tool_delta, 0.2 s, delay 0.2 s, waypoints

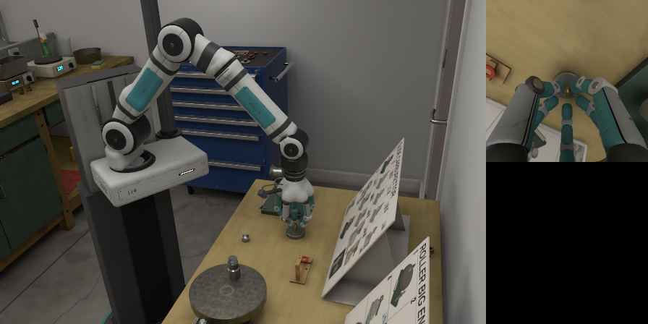R 101 781 1105, 0 100 0, 59 0 81, 28, tips 0 -22 147, 21 -7 147, 13 18 147, -13 18 147, -21 -7 147. Base. Camera 831, -3 46 89, 100 7 0

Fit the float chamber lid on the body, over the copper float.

R500500516500500500501t500500500i500500500m500500500r500500500l500500500 B500500500
